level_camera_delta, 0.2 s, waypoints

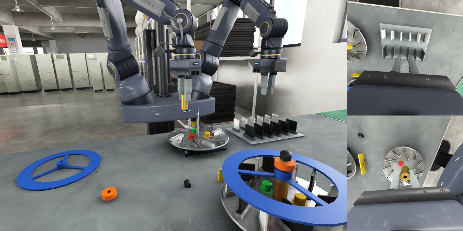R 33 116 620, -1 100 0, -52 -1 85, 23. L 355 124 725, 0 100 0, 96 0 28, 19. Base. Camera 296, -1 28 96, 100 3 0

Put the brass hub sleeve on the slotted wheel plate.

R541495511500500500477 L500500500500500500500 B500500500
